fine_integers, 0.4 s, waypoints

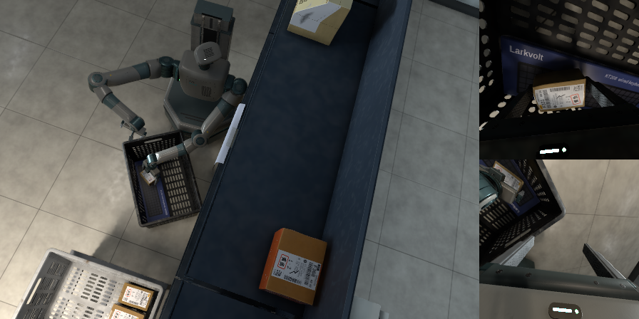R 476 -361 415, -15 -32 -94, -14 -93 34, 128. L 643 -223 67, 18 -12 -98, 58 82 0, 128. Camera 1324 258 2612, -36 4 -93, -22 97 13
47562,-36147,41462,27892,-2388,-1795,12756,64294,-22297,6668,8856,27967,-952,12800

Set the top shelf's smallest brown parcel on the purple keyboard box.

47559,-36148,41463,27892,-2368,-1775,12756,63094,-21466,21525,8842,27980,-956,12800
